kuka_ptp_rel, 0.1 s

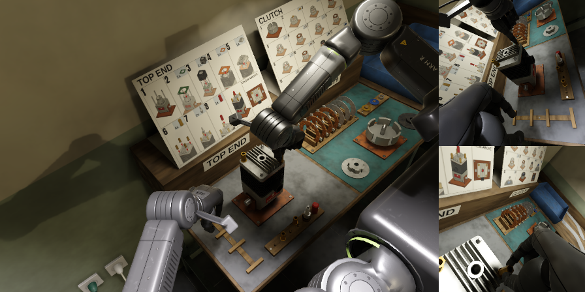R joints 116 2 -116 102 100 -97 160, 387 -34 1081, 0 0 -100, 36 -93 0, 1, tips 14 36 124, 16 58 125, 7 45 63, -11 43 56, -22 42 50. L joints 104 81 -102 129 102 -54 -16, 338 238 1091, 0 0 -100, -50 87 0, 13, tips 15 -27 124, 15 -67 126, 7 -43 74, -10 -40 66, -21 -39 60. Torso joints 392. Base. Camera -42 435 1787, 58 -37 -72, -62 -78 -10

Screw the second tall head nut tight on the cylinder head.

R: PTP_REL {A1 -0.01, A2 -0.12, A3 -0.04, A4 0.05, A5 0.20, A6 -0.03, A7 0.95}
R: GRIP(0.0)
